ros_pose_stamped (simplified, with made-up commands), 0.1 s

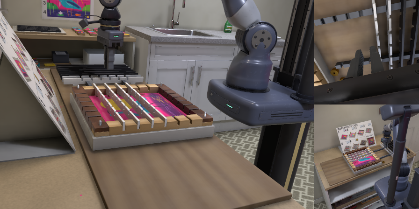R 524 -154 91, -1 0 -100, 18 -98 -1, 16. Base. Camera 740 858 329, -35 -87 -34, -94 34 9
pose: {position: {x: 0.5241, y: -0.1538, z: 0.0911}, orientation: {x: -0.996, y: -0.089, z: 0.006, w: 0.003}}
gripper: {position: 0.0161}
base: {forward: 0.0000, left: 0.0000, turn_left: 0.000}

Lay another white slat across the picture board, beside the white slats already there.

pose: {position: {x: 0.5270, y: -0.1787, z: 0.0784}, orientation: {x: -0.999, y: -0.037, z: 0.003, w: 0.000}}
base: {forward: 0.0001, left: 0.0000, turn_left: 0.000}
